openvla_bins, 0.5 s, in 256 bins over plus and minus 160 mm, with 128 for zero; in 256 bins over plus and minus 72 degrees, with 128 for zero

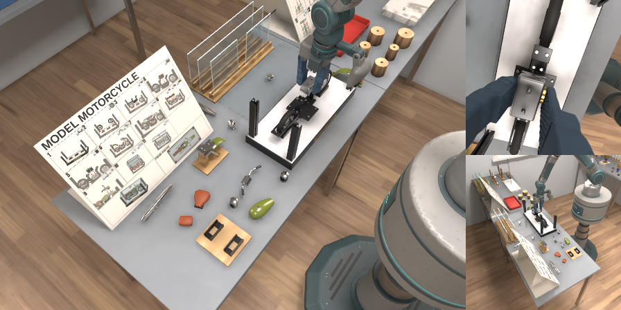R 236 -195 1084, 2 55 83, 78 52 -36, 34. Base. Camera 1706, -2 -55 -83

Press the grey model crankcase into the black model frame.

129 148 153 128 128 128 68 128 128 128
